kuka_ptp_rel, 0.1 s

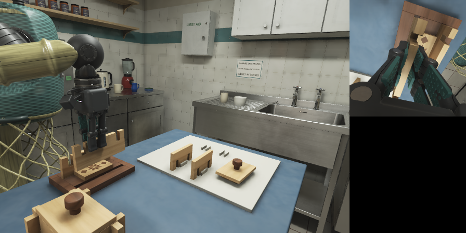R joints 131 110 56 127 -97 -99 -22, 432 -587 131, 4 2 -100, -67 74 -1, 11. Torso joints 736. Base. Camera 524 -1145 349, 22 94 -25, 98 -21 4

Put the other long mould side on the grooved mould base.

PTP_REL {A1 -0.38, A2 0.34, A3 -0.42, A4 0.06, A5 -0.57, A6 0.64, A7 -0.21}
GRIP(0.0)
